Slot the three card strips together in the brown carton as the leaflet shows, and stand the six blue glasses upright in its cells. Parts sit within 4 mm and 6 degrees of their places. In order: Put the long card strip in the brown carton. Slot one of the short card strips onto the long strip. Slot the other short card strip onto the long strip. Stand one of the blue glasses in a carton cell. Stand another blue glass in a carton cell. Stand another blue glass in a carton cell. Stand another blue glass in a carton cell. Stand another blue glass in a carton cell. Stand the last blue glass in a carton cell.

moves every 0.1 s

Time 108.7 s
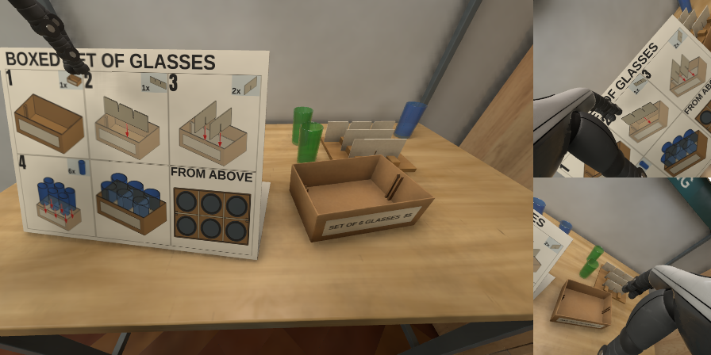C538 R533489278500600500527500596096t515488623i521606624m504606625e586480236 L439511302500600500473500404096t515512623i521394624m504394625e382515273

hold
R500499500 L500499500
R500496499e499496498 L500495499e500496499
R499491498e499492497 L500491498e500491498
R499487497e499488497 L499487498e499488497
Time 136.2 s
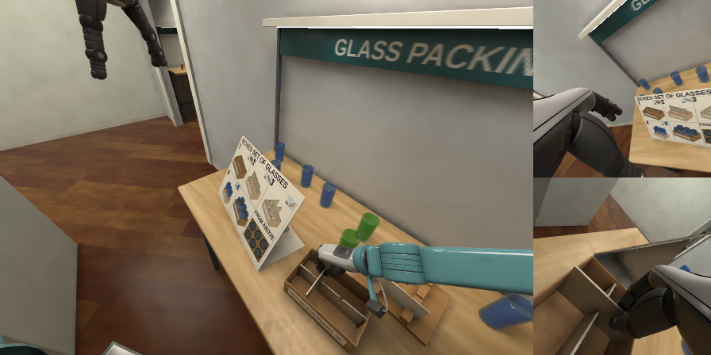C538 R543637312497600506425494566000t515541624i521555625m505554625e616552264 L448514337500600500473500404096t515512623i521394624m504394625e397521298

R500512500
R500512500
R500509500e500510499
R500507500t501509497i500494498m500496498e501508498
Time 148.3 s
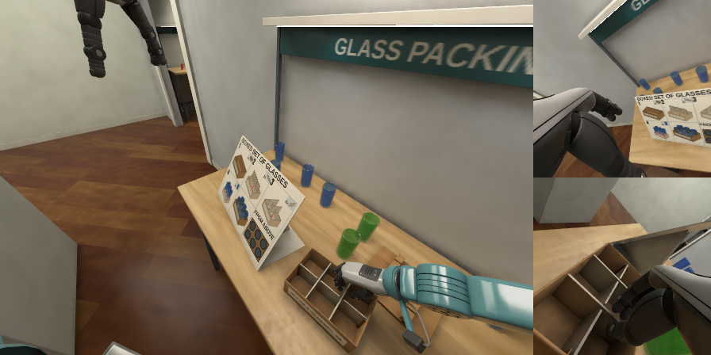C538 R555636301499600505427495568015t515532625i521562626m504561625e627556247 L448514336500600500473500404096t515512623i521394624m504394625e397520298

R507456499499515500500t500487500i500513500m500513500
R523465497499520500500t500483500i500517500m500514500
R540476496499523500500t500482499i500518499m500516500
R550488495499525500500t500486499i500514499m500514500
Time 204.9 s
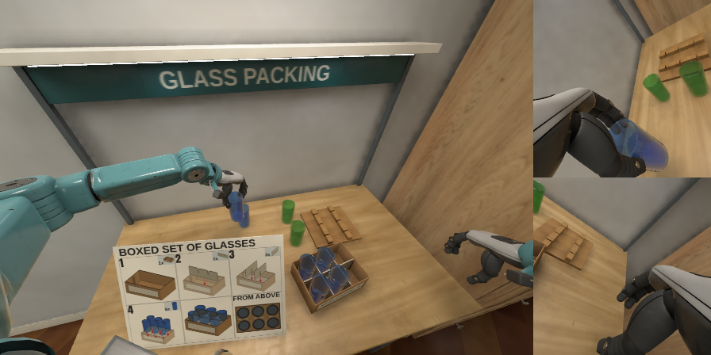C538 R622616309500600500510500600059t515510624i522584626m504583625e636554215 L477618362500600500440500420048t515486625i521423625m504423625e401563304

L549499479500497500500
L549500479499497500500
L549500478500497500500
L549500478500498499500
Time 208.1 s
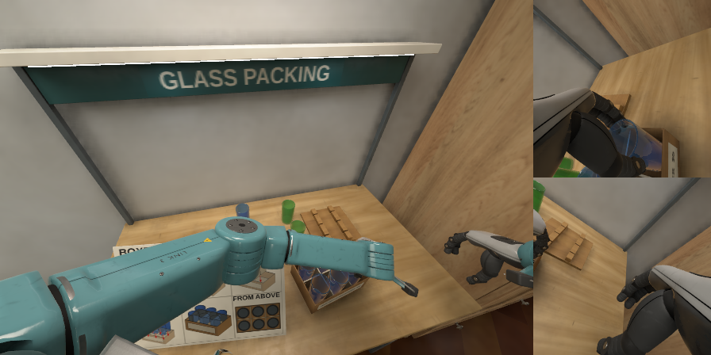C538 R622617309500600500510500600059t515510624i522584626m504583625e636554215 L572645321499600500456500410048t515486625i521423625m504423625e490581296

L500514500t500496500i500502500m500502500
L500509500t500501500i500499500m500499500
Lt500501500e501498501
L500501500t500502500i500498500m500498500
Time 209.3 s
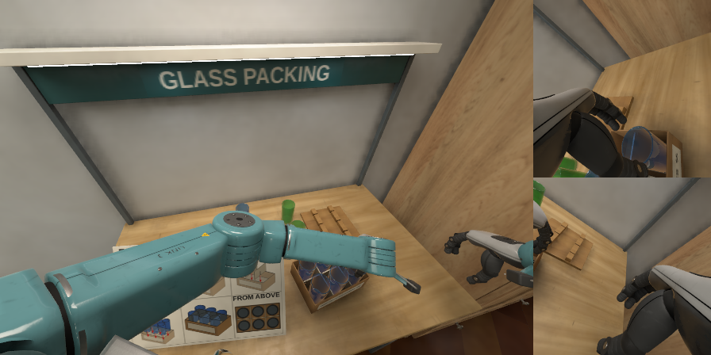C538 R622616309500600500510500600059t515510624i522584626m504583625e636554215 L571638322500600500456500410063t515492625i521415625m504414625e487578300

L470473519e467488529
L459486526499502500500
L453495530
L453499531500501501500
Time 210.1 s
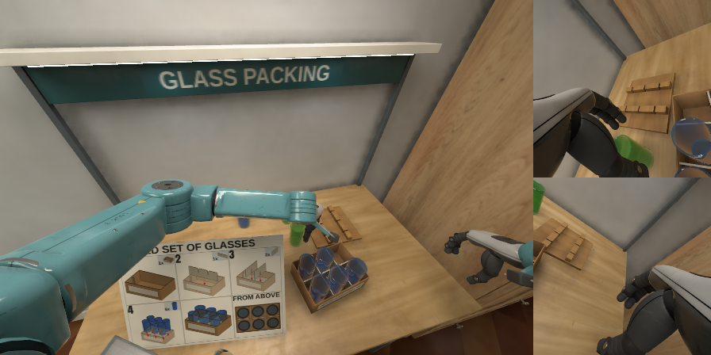C538 R622616309500600500510500600059t515510624i522584626m504583625e636554215 L537631343500600501452500412065t515493625i521414625m504413625e449573316

L453501529
L453500530499502500500
L453500530
L453500530500501500500
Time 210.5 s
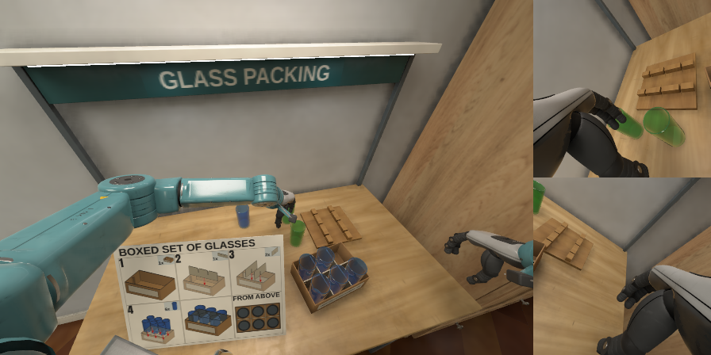C538 R622616309500600500510500600059t515510624i522584626m504583625e636554215 L514631357500600500449500414065t515493625i521414625m504413625e431571316

L453500529500502500500e468489496
L453500530500502500500e471487496
L453500530
L454501529500501500500
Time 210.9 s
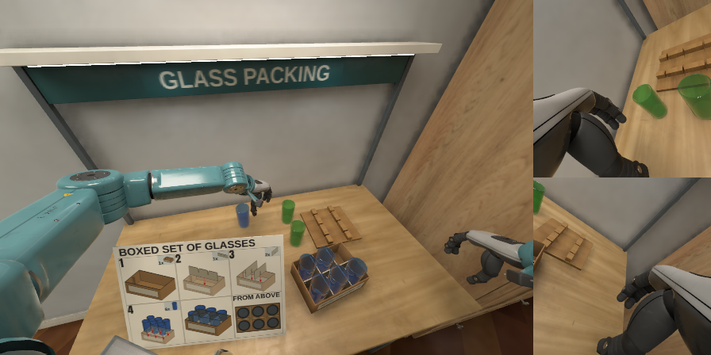C538 R622616309500600500510500600059t515510624i522584626m504583625e636554215 L496631368500600500447500415065t515493625i521414625m504413625e419566314

L456505529500502500500
L460513526
L474522516
L489526506
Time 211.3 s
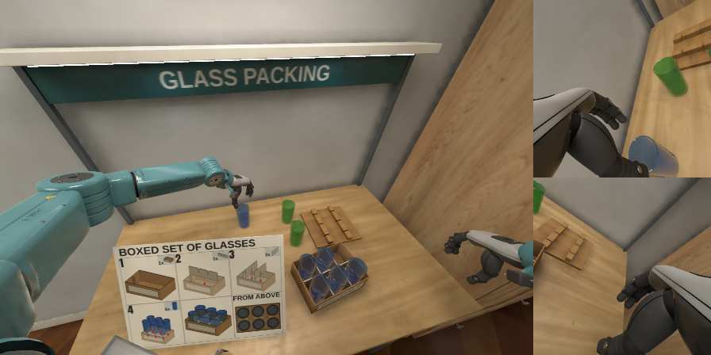C538 R622616309500600500510500600059t515510624i522584626m504583625e637554215 L477636380500600500446500416065t515493625i521414625m504413625e414567311

L498518501
L500507500
hold
hold
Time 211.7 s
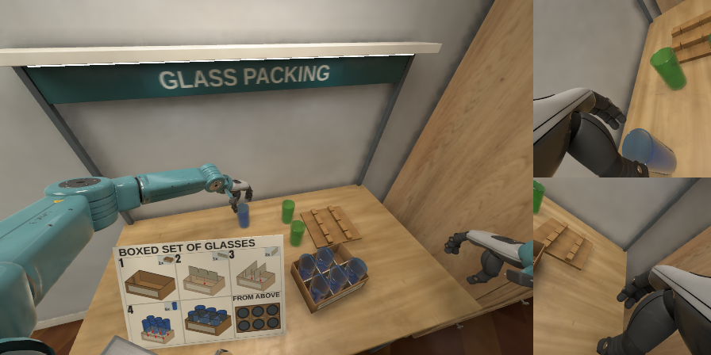C538 R622616309500600500510500600059t515510624i522584626m504583625e636554215 L477641380500600500446500416065t515493625i521414625m504413625e415569311

L501508500500501500500
L501516500t500498500i500503500m500503500
L500519500t500496500i500505500m500505500
L499518500i500505500m500505500e506505501
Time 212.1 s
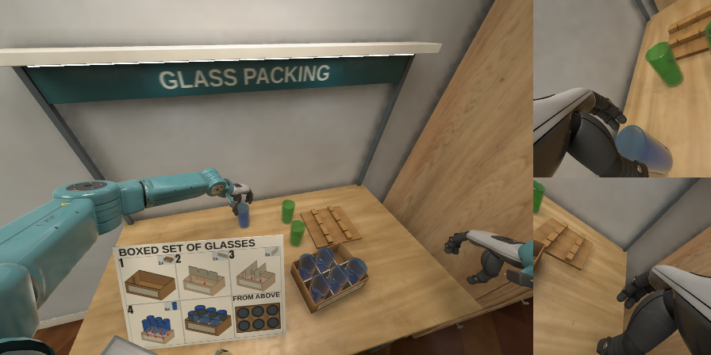C538 R622616309500600500510500600059t515510624i522584626m504583625e636554215 L477646380500600500445500417061t515492625i521416625m504415625e417571311

L500514500t500497500i500505500m500505500
L500509500t500497500i500505500m500505500
L500505500t500497500i500505500m500505500
Lt500496500i500505500m500505500
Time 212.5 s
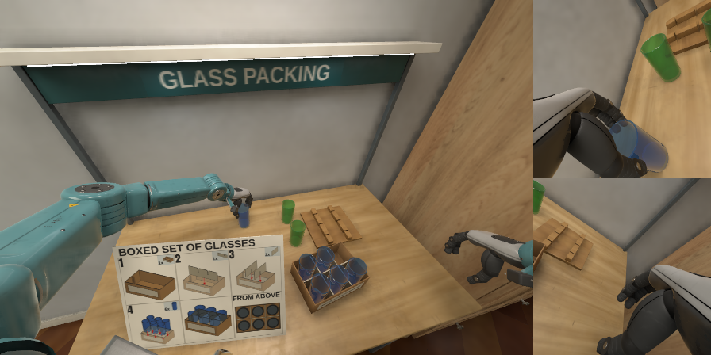C538 R622616309500600500510500600059t515510624i522584626m504583625e636554215 L477650380500600500445500417052t515488625i521422625m504421625e419572311

Lt500496500i500501500m500505500
Lt500498500i500501500m500501500
Lt500493499i500504499m500502499
Lt500488499i500508499m500503499
L500499500t500487499i500508499m500504499
L500490500t501486498i499510499m500506499
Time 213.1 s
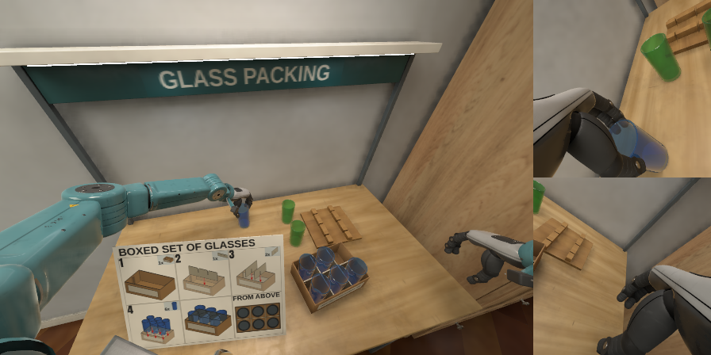C538 R622616309500600500510500600059t515510624i522584626m504583625e636554215 L477650380500600500445500417048t515486625i521424625m504423625e419572311

L500479500m500507499
L500466500
L500455500
L500449500500499500500
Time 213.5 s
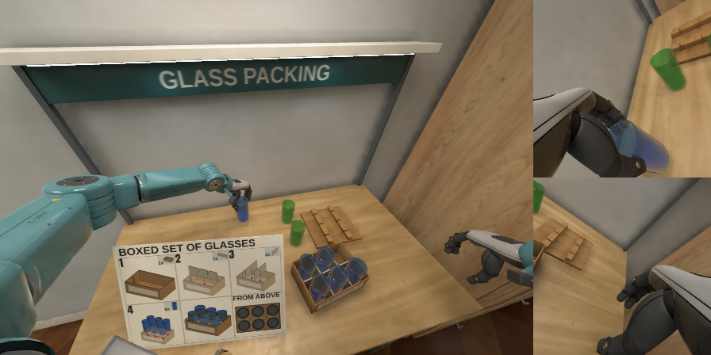C538 R622616309500600500510500600059t515510624i522584626m504583625e636554215 L477640380500600500445500416047t516487624i521424625m504424626e414567311

L503449499
L516457492500498500500e498481504
L530469485e508486507
L541483480499498500500
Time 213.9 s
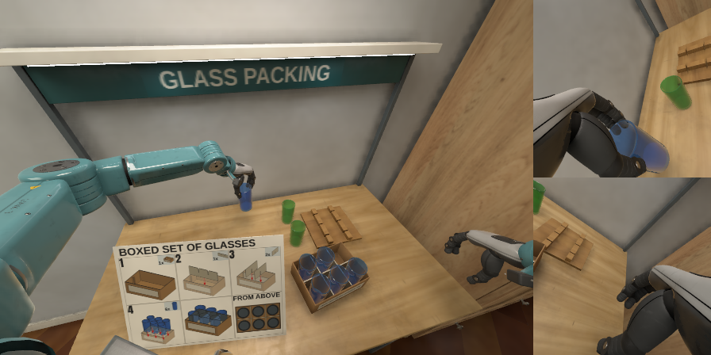C538 R622616309500600500510500600059t515510624i522584626m504583625e637554215 L483619377500600501447501415047t516487624i521424625m504424626e413559313

L546494477499498500500
L548499476500498500500
L548500476500498500500
L548500476500498500500e534503509
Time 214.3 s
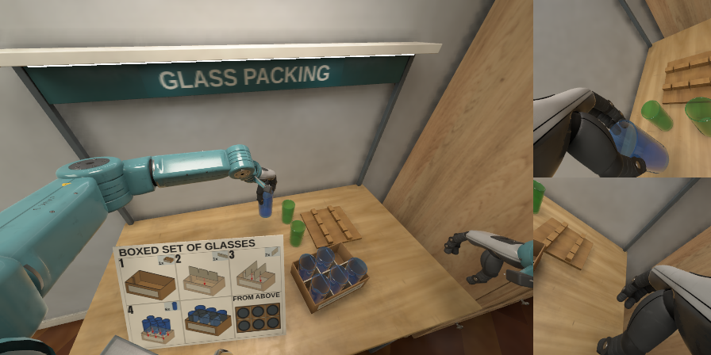C538 R622617309500600500510500600059t515510624i522584626m504583625e636554215 L504618367500600500450500413047t516487624i521424625m504424626e424561317

L548500476500498500500e537502508
L548499476500498500500t499485498e540503506
L548499476500498500500
L548500476500498500500
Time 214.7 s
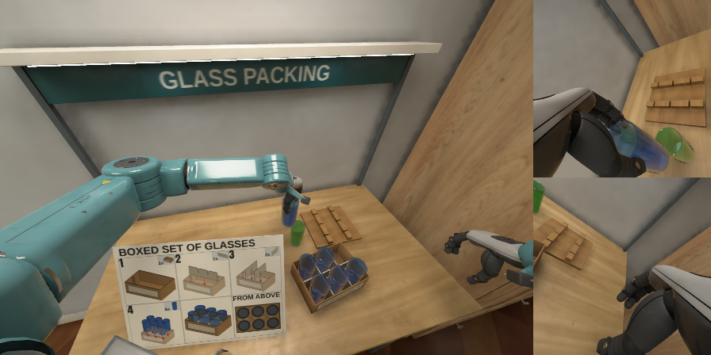C538 R622616309500600500510500600059t515510624i522584626m504583625e636554215 L524617357500600500453500412047t515486624i521424625m504424626e441563319

L548500476500498500500
L547499476500498500500
L547499476500498500500e546500492
L548500475500498500500e547498489
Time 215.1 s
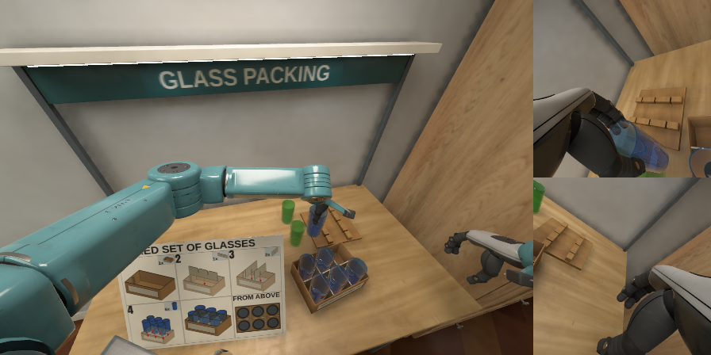C538 R622616309500600500510500600059t515510624i522584626m504583625e636554215 L545618347500600499456499410047t515486624i521424625m504424626e461564317

L547501476501498500500e547500485
L543509478501498500500e544504481
L536517482e538507479
L521524489500499499500e523511484
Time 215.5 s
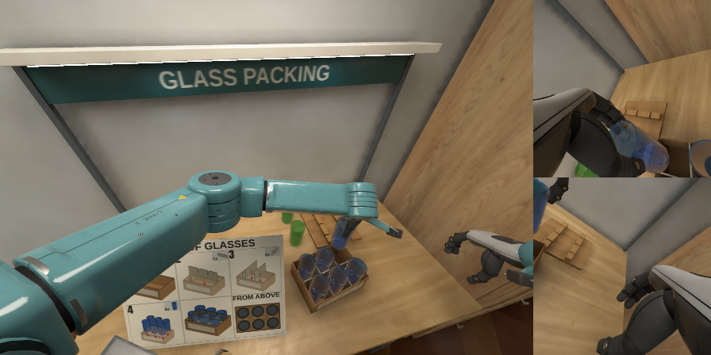C538 R622616309500600500510500600059t515510624i522584626m504583625e636554215 L564621338499600500458500409047t515486624i521424625m504424626e480566310

L507526496
L500518500
Lt501486498
hold
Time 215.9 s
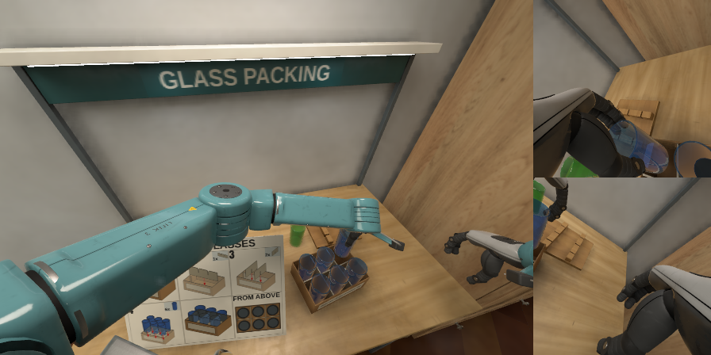C538 R622616309500600500510500600059t515510624i522584626m504583625e636554215 L566629337500600500459500409047t515486624i521424625m504424626e483569307

hold
L500506501
L500514501501500500500
L500521501
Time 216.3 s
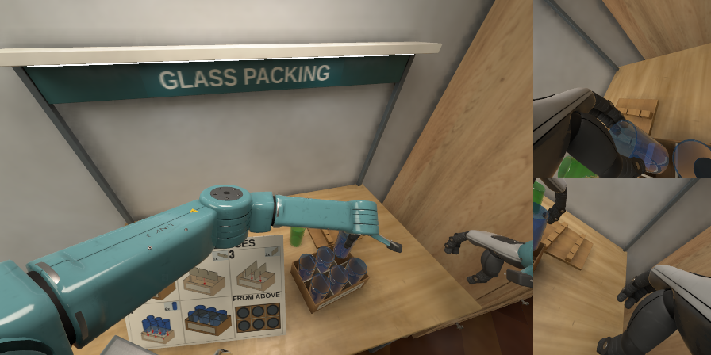C538 R622616309500600500510500600059t515510624i522584626m504583625e636554215 L566632337500600500459500409047t515487624i521424625m504424626e483571306

L500525500
L500528500
L500527500
L500524500e505515488
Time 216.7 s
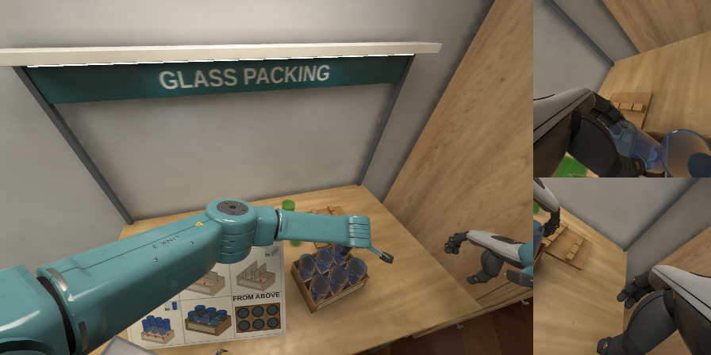C538 R622616309500600500510500600059t515510624i522584626m504583625e636554215 L566642337500600501459501409047t515487624i521424625m504424626e485576302

L500520500500500500500t501489499i500507499m501504499
L500514500t500496500i500502500m500501500
L499509500t500501500i500499500m500499500
Lt500501500i500499500m500499500
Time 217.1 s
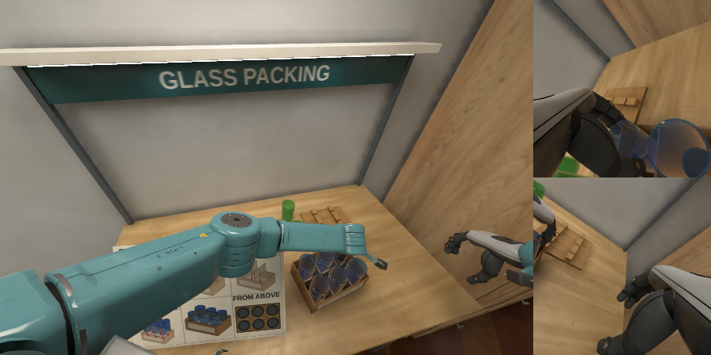C538 R622616309500600500510500600059t515510624i522584626m504583625e636554215 L566650337500600500459501409049t515488624i521424626m504423626e487580299

Lt500502500i500498500m500498500
Lt500502500i500497500m500497500
Lt500505500i500493500m500494500
Lt500503500i500494500
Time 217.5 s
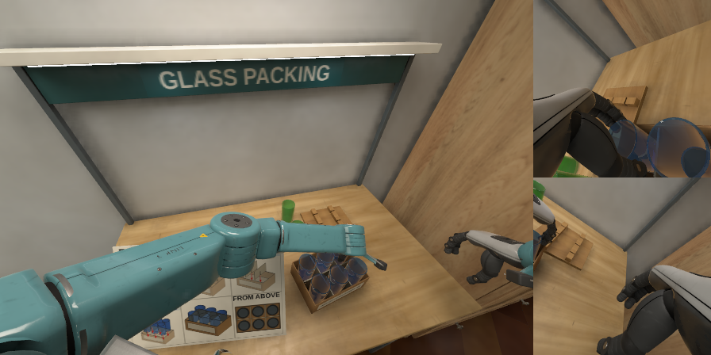C538 R622617309500600500510500600059t515510624i522584626m504583625e636554215 L566650337500600501459501409058t515491624i521419626m504419626e487580299

Lt501500500i500496500
L500497500t500498500i500499500
L500484500
L500468500t500502500i500497500m500497500
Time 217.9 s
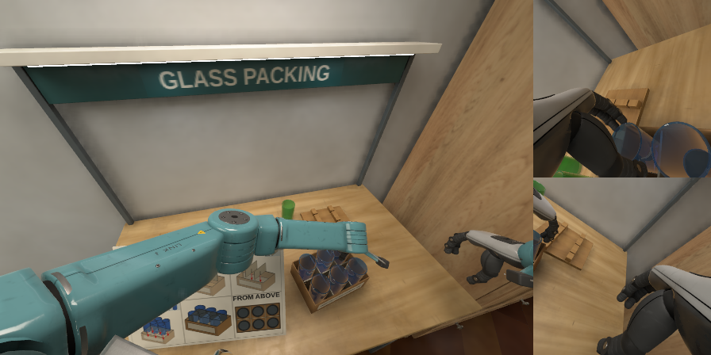C538 R622617309500600500510500600059t515510624i522584626m504583625e636554215 L566645337500600501459501409059t515490624i521416626m504417626e486579300

L498460499t500508500i500491500m500491500
L495458497t500514500i500486500m500486500
L488458493t500517500i500485500m500483500e482483520
L480459490t500515498i500489499m500485499e477483521
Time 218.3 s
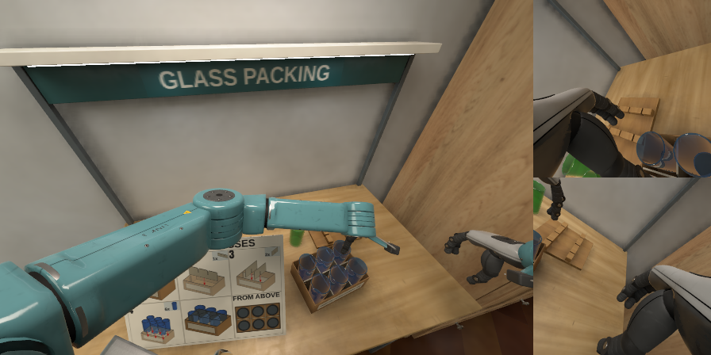C538 R622616309500600500510500600059t515510624i522584626m504583625e636554215 L562627335501600501459501409091t515507625i521400626m504401626e479573308

L471466485i500493498
L465474481i500496499
L461482479t500501500
L461489479
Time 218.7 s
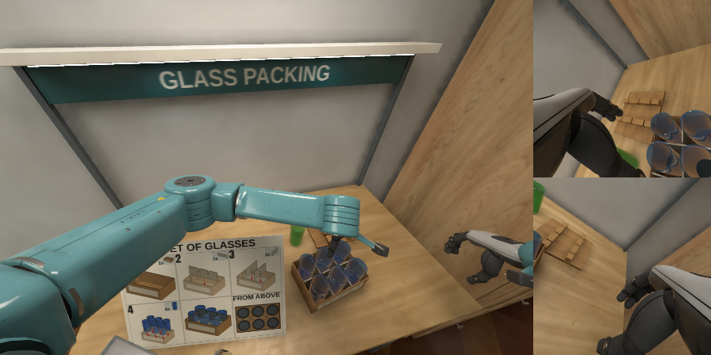C538 R622616309500600500510500600059t515510624i522584626m504583625e636554215 L547616327501600501459502409096t515512623i521397625m504394625e465570315

L466495482
L474499486
L486501492e490499502
hold
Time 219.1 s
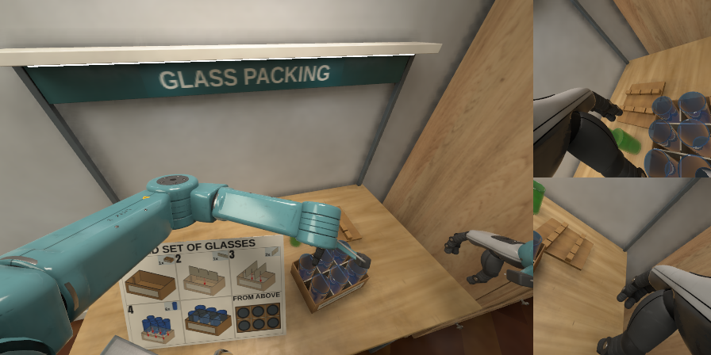C538 R622616309500600500510500600059t515510624i522584626m504583625e637554215 L538616322501600501459501409096t515512623i521396625m504394625e456571316

hold
hold
hold
hold
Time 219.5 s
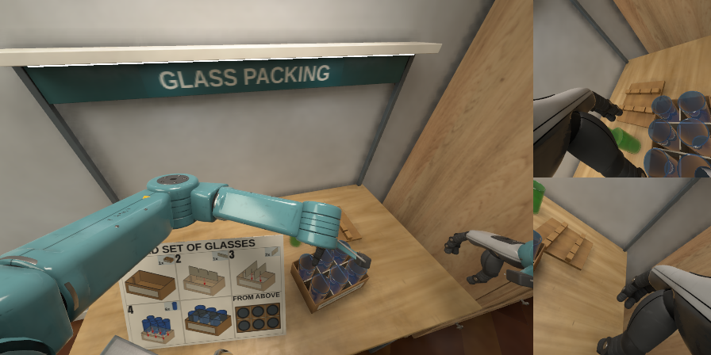C538 R622617309500600500510500600059t515510624i522584626m504583625e636554215 L538616322500600501459501409096t515512623i521396625m504394625e456571316

hold
hold
hold
hold
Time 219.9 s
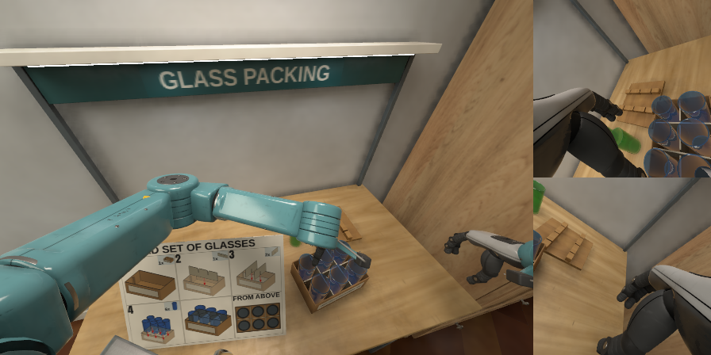C538 R622617309500600500510500600059t515510624i522584626m504583625e636554215 L538616322500600501459501409096t515512623i521396625m504394625e456571316

done
